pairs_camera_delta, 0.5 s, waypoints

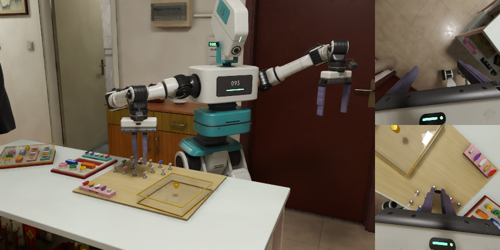R -179 136 1296, 0 97 26, -100 0 -2, 21. L 604 -58 1419, 0 97 25, -90 11 -43, 128. Base. Camera 538, 0 -97 -25

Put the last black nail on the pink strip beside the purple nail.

R: position x=-43 y=+17 z=-66 rotation rx=-0.6 ry=+55.7 rz=+14.6 grip=-3 | L: position x=+0 y=+0 z=+0 | base forward=+0 left=+0 turn_left=+0.0
